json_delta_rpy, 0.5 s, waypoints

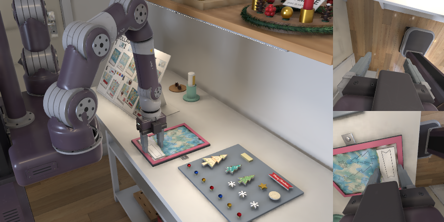R 342 -59 803, 0 0 -100, -100 -1 0, 51. L 110 448 901, 0 -1 -100, 0 -100 1, 94. Base. Camera -91 -960 1495, 42 77 -48, 87 -49 -3

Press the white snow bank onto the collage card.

{"right": {"position": {"x": 0.0, "y": 0.6, "z": 6.6}, "rotation": {"roll": 0.1, "pitch": -0.1, "yaw": 0.0}}, "left": {"position": {"x": 0.1, "y": -0.1, "z": 0.1}}}
